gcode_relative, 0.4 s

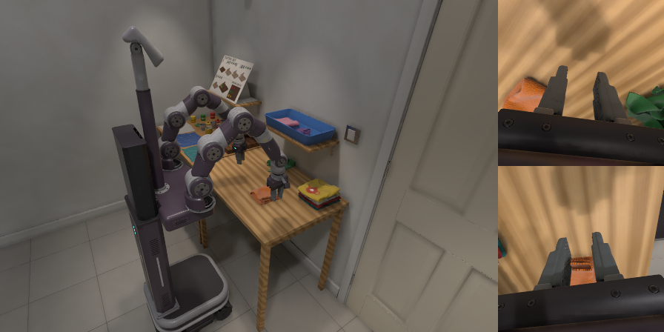R 433 -264 137, 7 4 -100, -100 0 -7, 30. L 463 125 148, 10 -3 -99, 82 57 6, 35. Base. Camera -298 -1106 951, 48 72 -50, 84 -54 2

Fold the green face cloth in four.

T1 G91 G1 X0.2 Y1.9 Z0.5
T2 G91 G1 X-0.3 Y2.5 Z-0.4 A-0.1 B0.0 C0.0 S35.5
M100 (base) 1.4 98.7 -0.3
